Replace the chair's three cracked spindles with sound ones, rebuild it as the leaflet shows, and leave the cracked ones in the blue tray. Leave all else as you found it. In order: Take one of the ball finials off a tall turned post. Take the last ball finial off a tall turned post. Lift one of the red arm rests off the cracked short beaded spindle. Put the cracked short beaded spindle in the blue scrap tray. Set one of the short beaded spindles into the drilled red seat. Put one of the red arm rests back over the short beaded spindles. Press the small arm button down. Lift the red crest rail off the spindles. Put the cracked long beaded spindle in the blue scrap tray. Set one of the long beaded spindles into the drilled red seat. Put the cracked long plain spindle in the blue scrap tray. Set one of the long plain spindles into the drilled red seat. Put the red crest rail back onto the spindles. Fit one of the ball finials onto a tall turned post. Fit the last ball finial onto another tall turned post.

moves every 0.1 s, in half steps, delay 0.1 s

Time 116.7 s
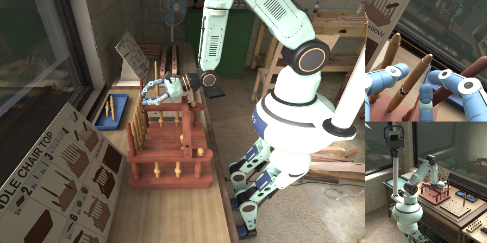C538 R468606425406532485484500599022t500466646i510506647m489506647e541501433

R492502494
R497500497
hold
hold
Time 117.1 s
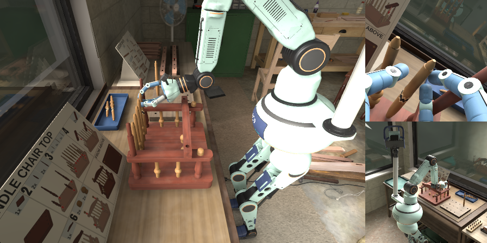C538 R467607424406532484484500599022t500466646i510506647m489506647e540501433

Rt500505500i495498500m504498500
hold
Rt500505500i495498500m505498500
Rt500505500i496497500m505498500
Rt500505500
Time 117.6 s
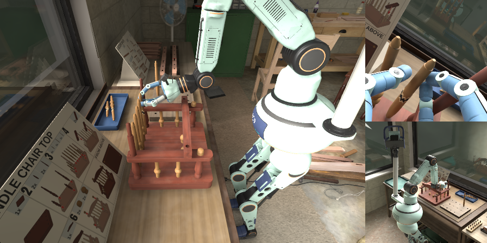C538 R467607424406532484484500599014t500471646i507504647m493504647e540501433

Rt500505500
Rt500505500m503499499
Rt500501500i495498498m504498498
Rt500509496i484492490m515492490
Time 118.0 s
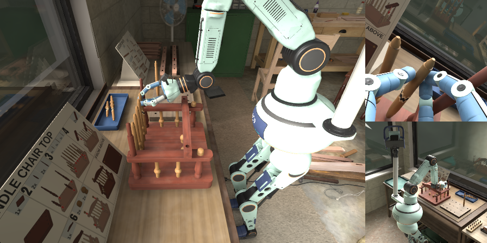C538 R467607424406532484484500599009t500476647i507503648m493503648e540501433

Rt500517491i475486480m525486481
Rt500523488i469483473m531483474
Rm530484474
hold
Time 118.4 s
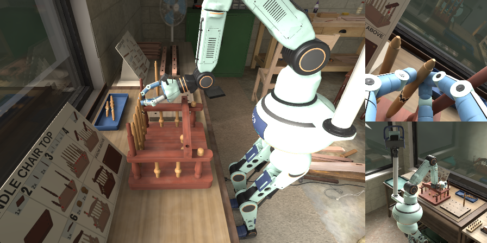C538 R467607424406532484484500599005t500478645i505501647m495501647e540501433

hold
R500476500
R499450498
R494432490504502502500
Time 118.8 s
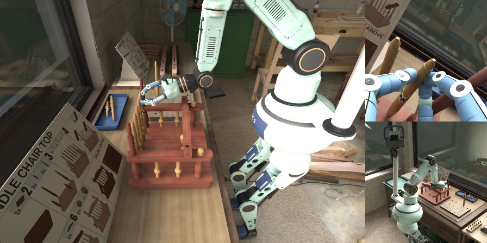C538 R467603424406532485484500599005t500478645i505501647m495501647e544497433

R484426479513504502500
R463432463527504500500
R442446455537504494500
R426472466542496485500
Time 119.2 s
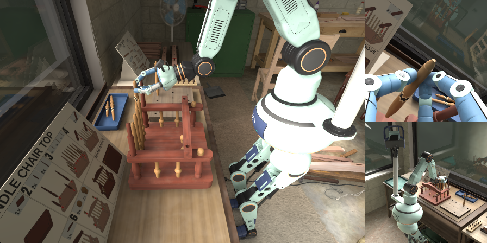C538 R461589419406533491486486598005t500478645i505501647m495501647e555488426

R420496487544488478500
R424512513543482473500
R431518533542480472500
R435522551540478470500
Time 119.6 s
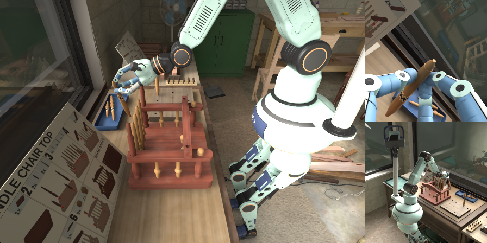C538 R444589418414550496472458586005t500478645i505501647m495501647e552490426

R445526559539478472500
R453528568539478472500
R458530571536478471500
R463534570535478470500
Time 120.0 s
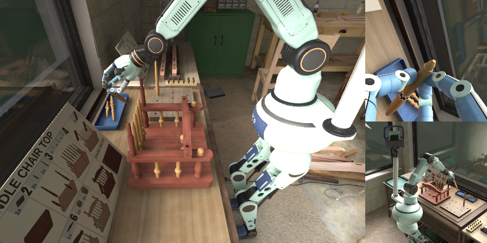C538 R433595432427569500448444565005t500478645i505501647m495501647e544498432

R467538566533478468500
R470544563532476467500
R472548556532474467500
R474552546528474468500
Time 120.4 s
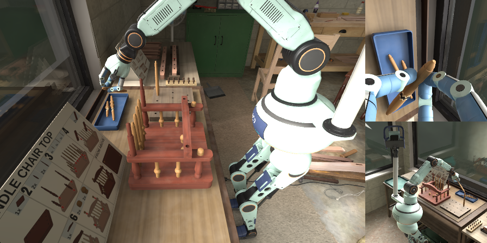C538 R426605446445583508425447539005t500478645i505501647m495501647e534510436

R476558539528472468500
R475562538526468469500
R475566538525468471500
R481574533520474477500
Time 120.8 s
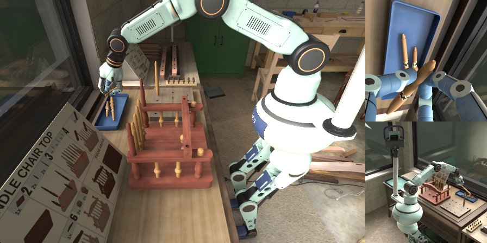C538 R421618455464592515408463510005t500478645i505501647m495501647e523532438

R487582527514480483500
R492574515509488492500
R498558504
R499532498
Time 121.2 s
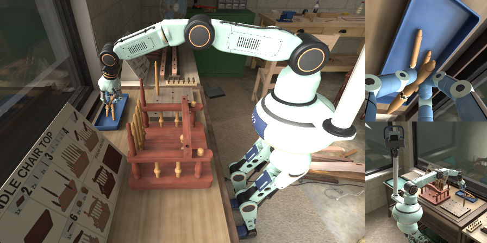C538 R419634460473594519404473495005t500478645i505501647m495501647e519551440

R499510498
hold
hold
R500500500
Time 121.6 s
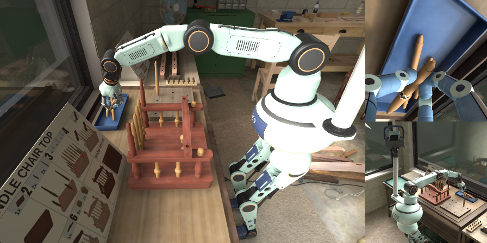C538 R419637460472594519404473495005t500478645i505501647m495501647e519552440

R500502500
R501516502
R503532500
R503536500
R502532499
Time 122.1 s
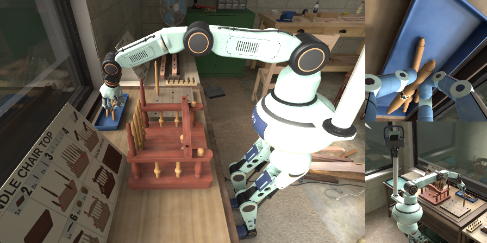C538 R419641460472594519404473495005t500478645i505501647m495501647e519555440

R500528500
R500524500
R500516500
hold
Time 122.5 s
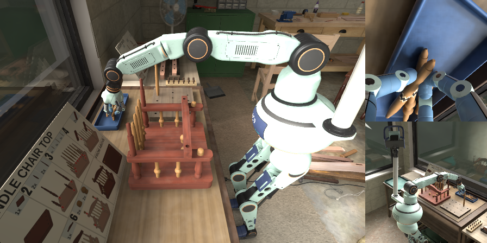C538 R420647460472594519404473495005t500478645i505501647m496501647e518558440

hold
Rt500516493i476488482m523488483
Rt500506498i491495495m508496495
Rt500499500i501500500m499500500
Rt500497500i503501500m497501500
Rt500496499i504502499m496502499
